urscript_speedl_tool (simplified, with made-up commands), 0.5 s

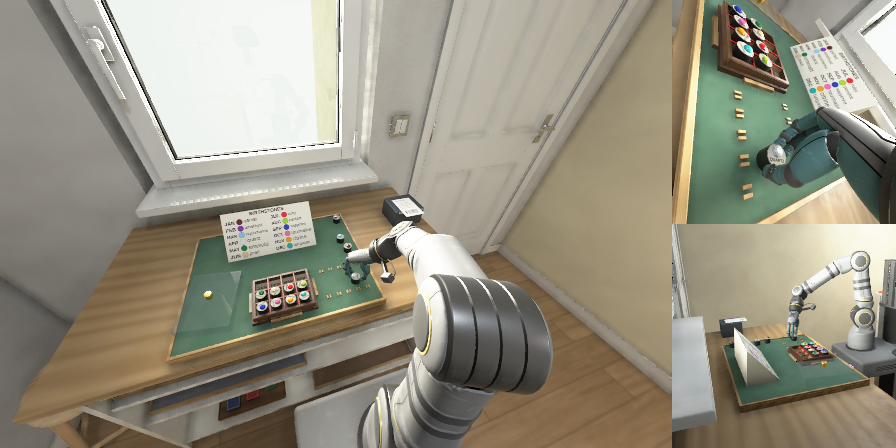R 58 528 417, -2 100 1, -88 -3 47, 22, tips 13 20 105, 18 56 106, 4 54 105. Base. Camera 569, 0 63 78, 100 0 0

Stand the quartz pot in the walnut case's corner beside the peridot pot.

speedl(in_tool([0.062, 0.117, -0.065, 0.00, 0.00, 0.00]), a=5)
rq_move(233)
set_thumb([0.000, 0.002, -0.001])
set_index([-0.001, -0.003, 0.000])
set_middle([0.000, -0.002, -0.001])
set_base([0.000, 0.000, 0.000])
